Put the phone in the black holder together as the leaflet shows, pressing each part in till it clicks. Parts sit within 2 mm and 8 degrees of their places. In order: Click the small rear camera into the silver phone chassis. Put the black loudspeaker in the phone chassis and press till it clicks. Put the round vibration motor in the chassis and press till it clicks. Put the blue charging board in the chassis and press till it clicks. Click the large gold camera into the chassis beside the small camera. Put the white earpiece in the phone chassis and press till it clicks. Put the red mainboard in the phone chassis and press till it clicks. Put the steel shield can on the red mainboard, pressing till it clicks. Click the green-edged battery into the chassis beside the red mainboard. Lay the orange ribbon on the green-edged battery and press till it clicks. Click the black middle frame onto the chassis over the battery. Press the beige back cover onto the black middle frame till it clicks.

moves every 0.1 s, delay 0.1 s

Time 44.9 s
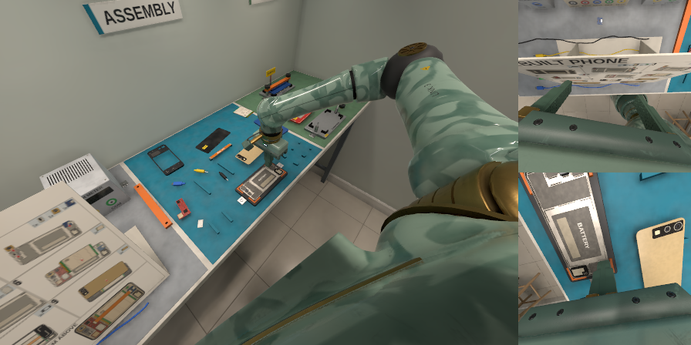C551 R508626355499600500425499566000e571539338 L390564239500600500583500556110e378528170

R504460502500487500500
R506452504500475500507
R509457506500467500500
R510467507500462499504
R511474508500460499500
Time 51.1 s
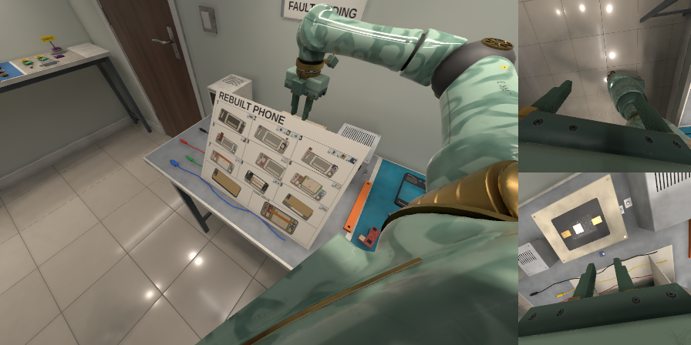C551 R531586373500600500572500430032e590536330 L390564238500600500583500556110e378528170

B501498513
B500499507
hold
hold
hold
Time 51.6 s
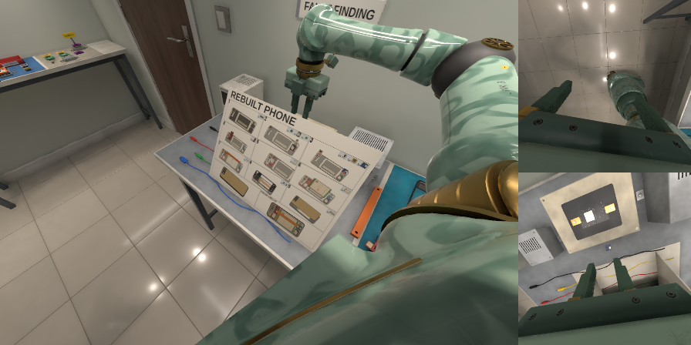C551 R531586373500600500572500430032e590536330 L390564238500600500583500556110e378528170

hold
hold
hold
R498509495
R495521490
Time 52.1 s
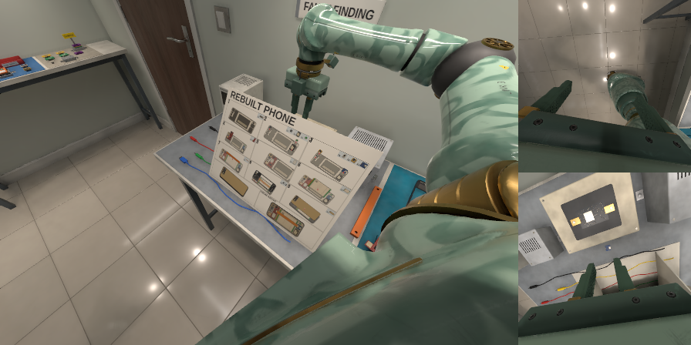C551 R531587373500600500572500430032e590536330 L390564238500600500583500556110e378528170

R493532488
R493539487
R494544489501499501500
R496545493
R497544496
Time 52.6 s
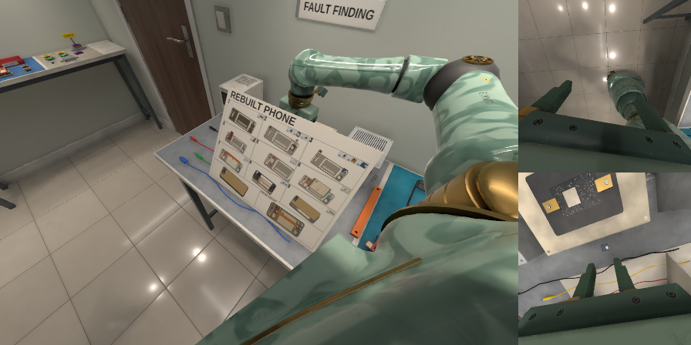C551 R528607366499600500572501431032e590542330 L390564238500600500583500556110e378528170

R498541498
R499533499
R499523499
R500512499
hold
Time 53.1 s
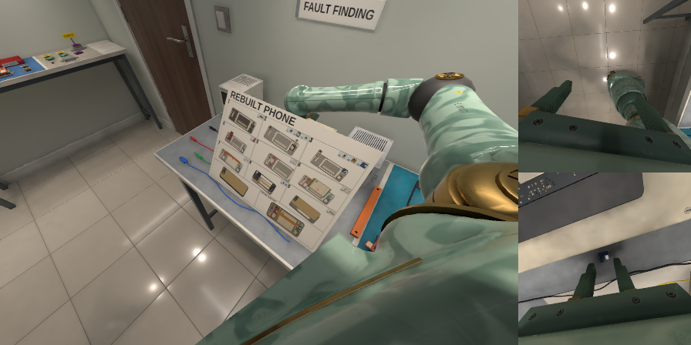C551 R527625365499600500572501431032e588549331 L390564238500600500583500556110e378528170

R500499500
hold
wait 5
R500500500500501500500
R501502501500502500500
R502504502500502500500
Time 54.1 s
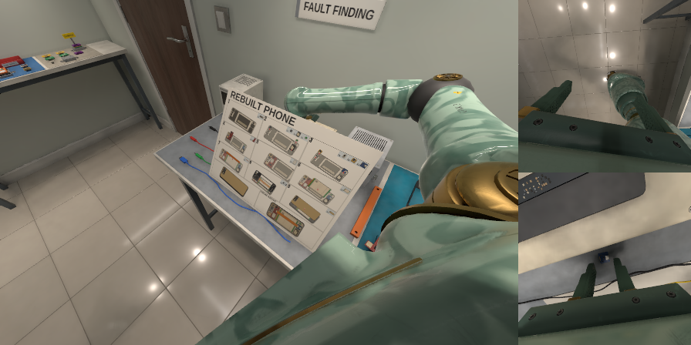C551 R527625366499600500572501430032e588549331 L390564238500600500583500556110e378528170

R502505502500502500500
R501505501500503500500
R501505501500503500500
R501505501500502500500
R501505500
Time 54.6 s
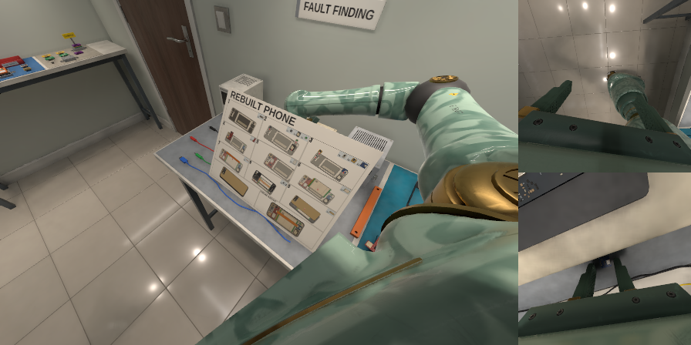C551 R527628367499600500568501427032e587550331 L390564238500600500583500556110e378528170

R501505500e497498502
R500505500e498498501
R500505500
R500500500
hold
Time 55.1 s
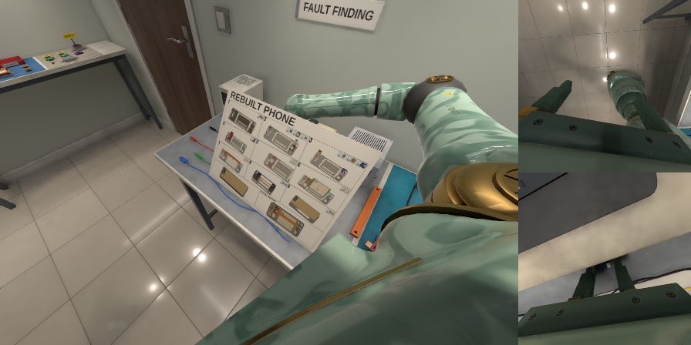C551 R527630367499600500568501427032e586550332 L390564239500600500583500556110e378528170

R500500500
hold
hold
hold
R500500499
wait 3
R500500499500500500468
hold
hold
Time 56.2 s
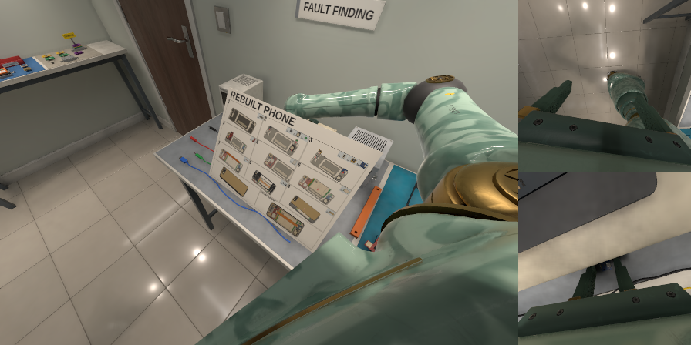C551 R527630367499600500568501427020e586550332 L390564238500600500583500556110e378528170

hold
hold
hold
R501488500500499500500
R501474500
R502462500500498500500
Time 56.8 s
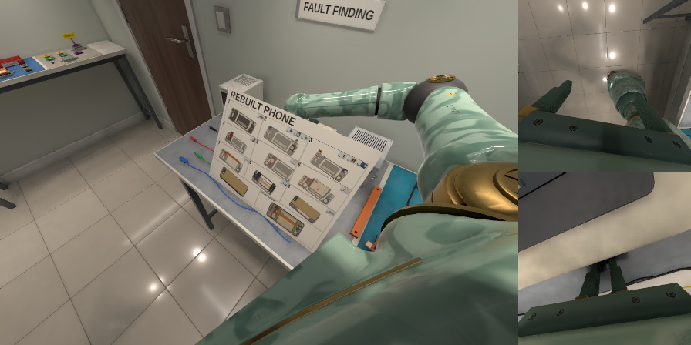C551 R527629367499600500569501427018e587549332 L390564238500600500583500556110e378528170

R503455500499497500500
R505451500499497500500
R508451501
R512453501
R514457502499499500500
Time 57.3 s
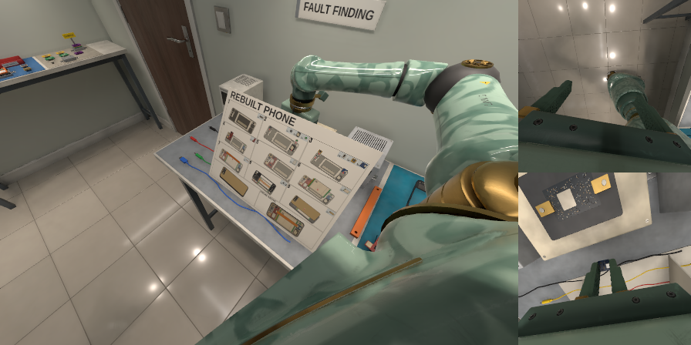C551 R530605367499600500571501430018e592542329 L390564238500600500583500556110e378528170

R513466502
R510476501
R505488501
hold
R500500500
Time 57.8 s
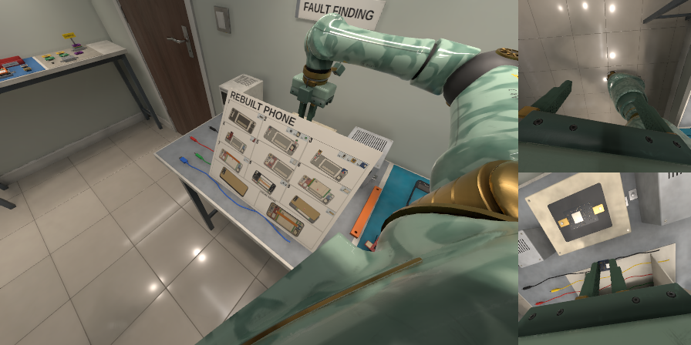C551 R535589368498600499572501431018e595538327 L390564238500600500583500556110e378528170

hold
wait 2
B499499498
B496498491
B492495482
R502499499 B487492472
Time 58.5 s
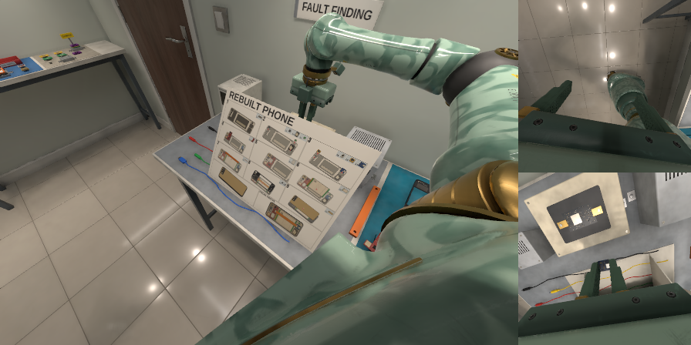C551 R535589368499600499572500431018e596538327 L390564238500600500583500556110e379528170

B483490463
B479488454
B475486446
B471485439
B469484433
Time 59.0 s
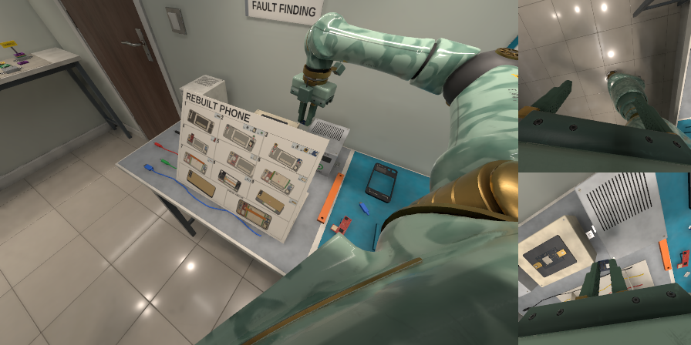C551 R535589368499600499572500431018e596538327 L390564238500600500583500556110e379528170

B466482428
B464481424
B463480421
B463480419
B462480419
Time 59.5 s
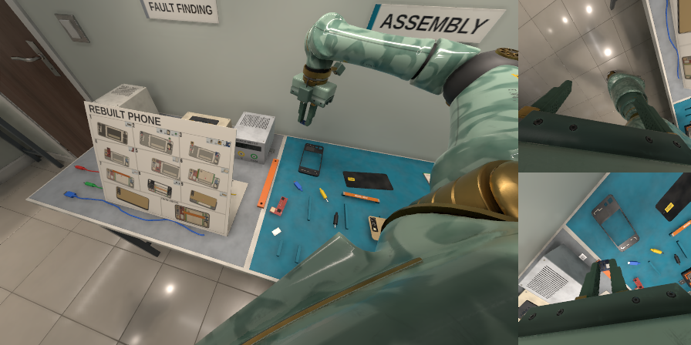C551 R535589368499600499572500431018e595538327 L390564238500600500583500556110e378528170

B462481420
B463481422
B465482425
B467483430
B470484436
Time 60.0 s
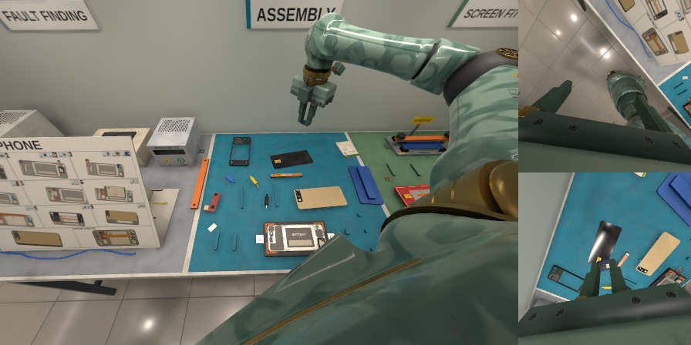C551 R535589368498600499572501431018e595538327 L390564238500600500583500556110e378528170

B473485442
B477487449
B481489457
B485491466
B489493475
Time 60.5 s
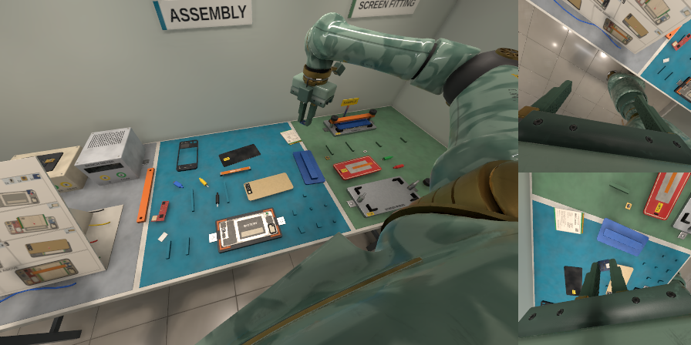C551 R535589368498600499572501431018e595538327 L390564238500600500583500556110e378528170

B493496485
hold
hold
hold
hold
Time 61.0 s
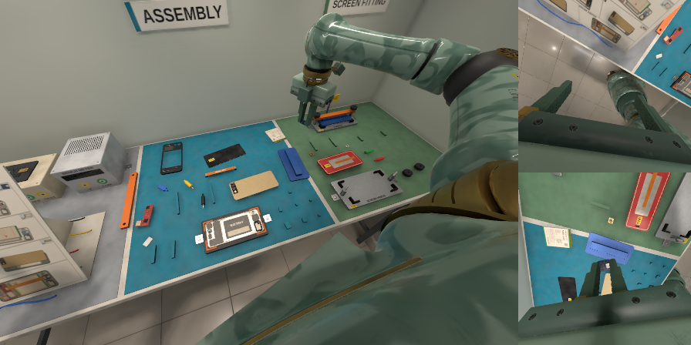C551 R535589368499600499572501431018e595538327 L390564238500600500583500556110e378528170

hold
hold
hold
R494503489500495500500
R487507478500489500500
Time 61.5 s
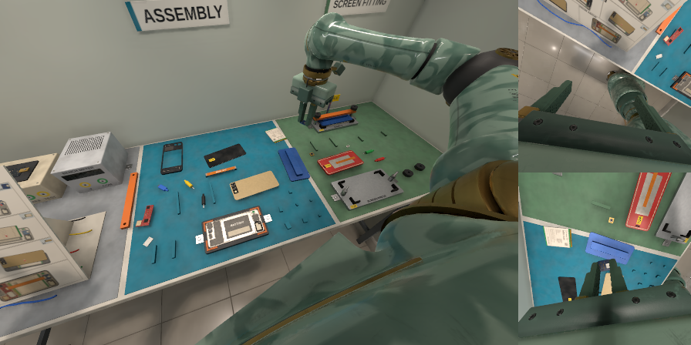C551 R535589368499600499572500431018e595538327 L390564238500600500583500556110e378528170

R480511466500484500500
R474513458500480500500
R472516453500477500500
R471517453500477500500
R471518453500477500500
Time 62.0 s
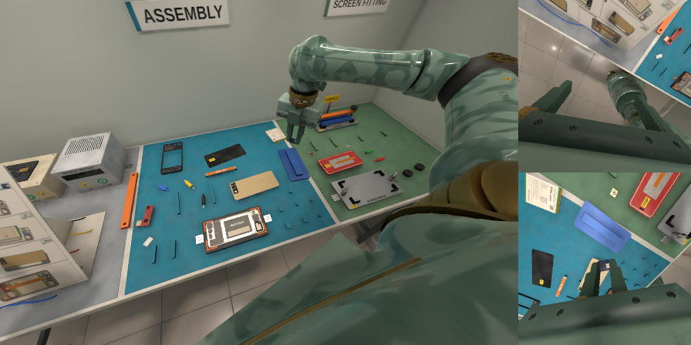C551 R524595349499600500590501456018e594540328 L390564238500600500583500556110e378528170

R472519453500477500500
R472520453500478500500
R472521454499478500500e469510514
R473524454499478501500e464512513
R473526456500479501500
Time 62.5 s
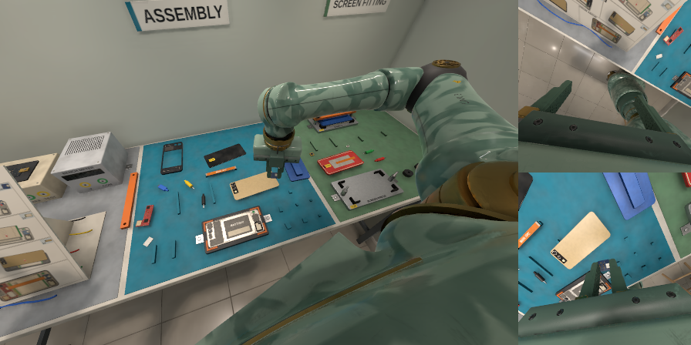C551 R509606324500600500600500497018e581545335 L390564238500600500583500556110e378528170

R476528460500481500500
R480529465500483500500
R486527476500489501500
R493522487500494501500
R498512496
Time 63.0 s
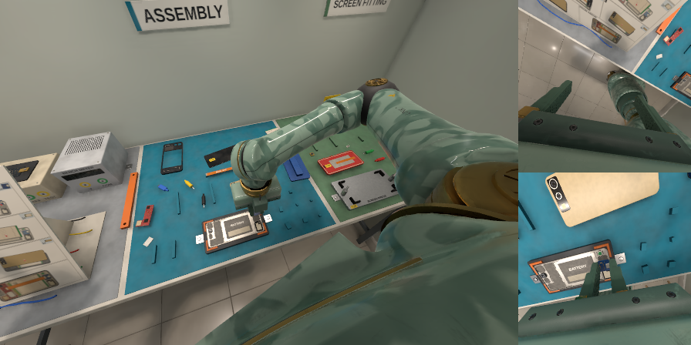C551 R498621304500600500596500530018e561555339 L390564238500600500583500556110e379528170

hold
R500500500
hold
hold
R502502501
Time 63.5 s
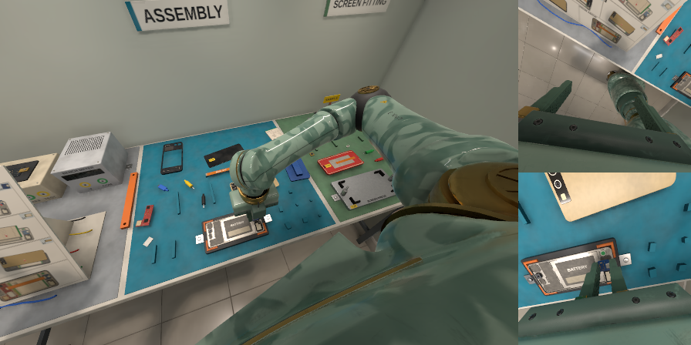C551 R497624303499600500595501531018e560558338 L390564238500600500583500556110e378528170

R502504502499500499500
R502505501
R501504500
hold
R500500500500500500510
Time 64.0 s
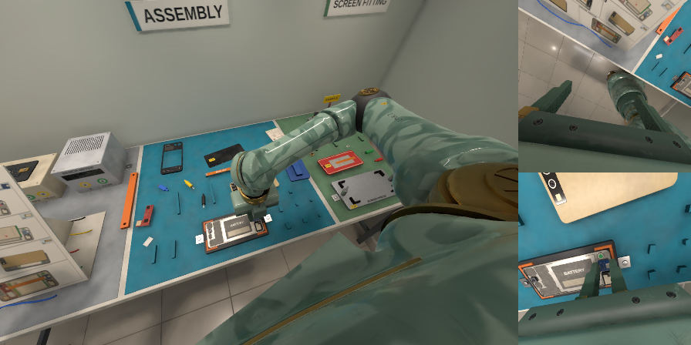C551 R498626304500600499595500531018e561559338 L390564238500600500583500556110e378528170

R500500500500500500508
hold
hold
hold
R500496500
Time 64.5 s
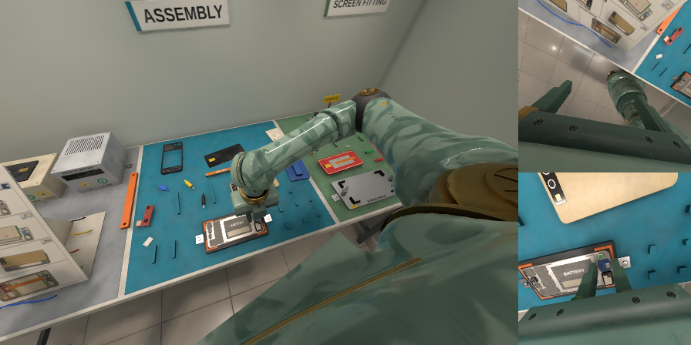C551 R498626304500600499595500531026e561559338 L390564238500600500583500556110e378528170

R500493500
hold
R501498499
hold
hold
R500499500500500500474
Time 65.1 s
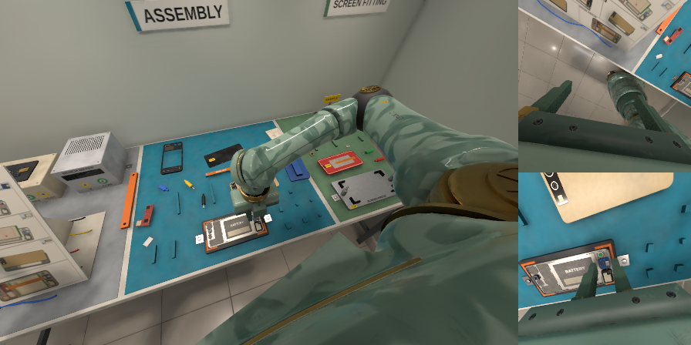C551 R498625304500600499595500531026e561558338 L390564238500600500583500556110e378528170

hold
hold
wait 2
R500501500
R500503500
R500505499
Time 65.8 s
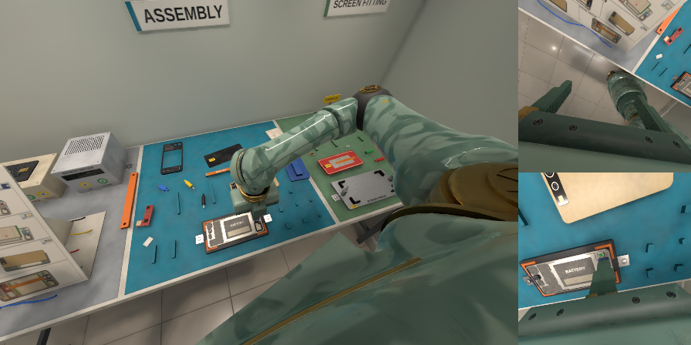C551 R498625304500600499595500531000e561558338 L390564238500600500583500556110e378528170

R500506499
R501507499
R501508499
R500508499
hold
